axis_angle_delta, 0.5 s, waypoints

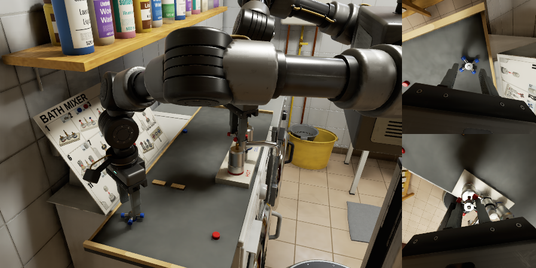R 409 87 1009, 0 0 -100, 70 -71 0, 29. L 617 342 914, 0 0 -100, 86 -51 0, 48. Base. Camera 275 831 1407, 27 -84 -47, -95 -31 -1

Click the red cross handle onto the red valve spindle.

right position: -0.1 0.0 -0.5; rotation: 0.99 -0.11 0.01 0.1; gripper: 2.0
left position: 0.0 -0.1 0.0
base: 0.0 0.0 0.0
